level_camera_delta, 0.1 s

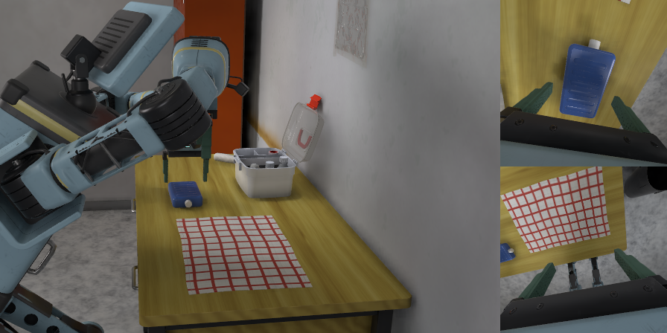R -94 352 1315, 0 100 0, 17 0 -99, 110. L -181 582 1785, -1 100 0, -98 -1 -22, 110. Base. Camera 653, 1 29 96, 100 -3 0

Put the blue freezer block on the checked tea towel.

R500500500 L500512500500500500500
